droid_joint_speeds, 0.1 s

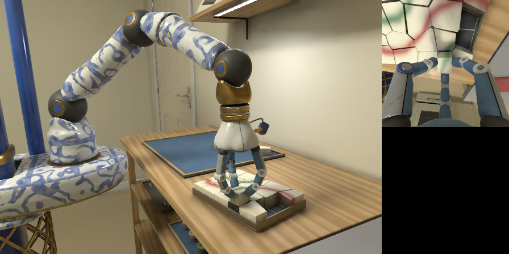R joints 35 47 -35 79 29 61 32, 369 -464 67, 2 -2 -100, -29 -96 2, 29, tips 0 -24 146, 19 10 146, -19 10 146. Torso joints 528. Base. Camera 64 -911 310, 40 89 -19, 91 -42 -4

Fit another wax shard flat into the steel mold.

[0.04, 0.01, 0.05, 0.06, 0.06, -0.08, -0.07, 0.90, 0.000, 0.000, 0.000, 0.000, 0.000, 0.000, 0.000, 0.000, 0.000, 0.000, 0.000, 0.000, 0.00]
